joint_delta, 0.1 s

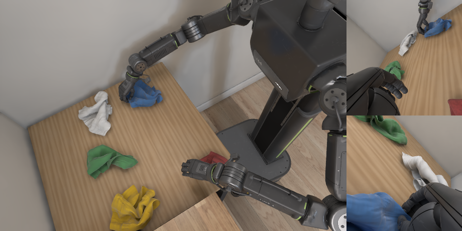R joints 32 42 -34 68 58 -44 -12, 598 -343 831, 3 1 -100, 96 29 3, 0, tips 14 42 98, 17 52 104, 4 53 103, -10 53 103, -23 55 92. L joints 30 56 -47 118 57 -47 1, 467 145 942, 12 -13 -98, -66 73 -17, 50, tips 13 -8 105, 18 -71 105, 4 -71 105, -11 -71 102, -23 -73 92. Torso joints 792. Base. Camera 567 368 1802, -11 -48 -87, -92 38 -9

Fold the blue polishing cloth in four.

R501498499495501500497500t499494504i500497500m500498500r500497500l500498500 L501499500499500499500501t500500500i500501500m500500500r500501500l500500500 B500500500
